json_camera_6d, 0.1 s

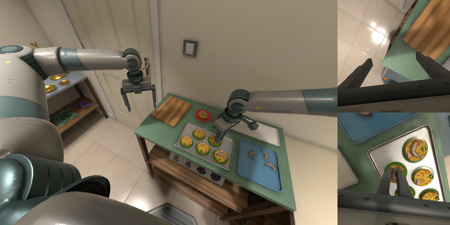R 259 140 630, 0 70 71, -85 37 -36, 16. L -147 -30 668, 0 70 71, 98 -14 13, 128. Base. Camera 578, 0 -70 -71
{"right": {"position": [0.259, 0.140, 0.630], "rotation": [0.522, 0.609, -0.598, -0.853, 0.374, -0.363], "gripper": 0.016}, "left": {"position": [-0.147, -0.030, 0.668], "rotation": [-0.193, -0.697, 0.691, 0.981, -0.139, 0.134], "gripper": 0.128}, "base": [0.000, 0.000, 0.000]}

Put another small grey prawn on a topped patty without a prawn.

{"right": {"position": [0.260, 0.138, 0.629], "rotation": [0.522, 0.608, -0.598, -0.853, 0.375, -0.363], "gripper": 0.016}, "left": {"position": [-0.147, -0.030, 0.669], "rotation": [-0.193, -0.697, 0.690, 0.981, -0.139, 0.134], "gripper": 0.128}, "base": [0.000, 0.000, 0.000]}
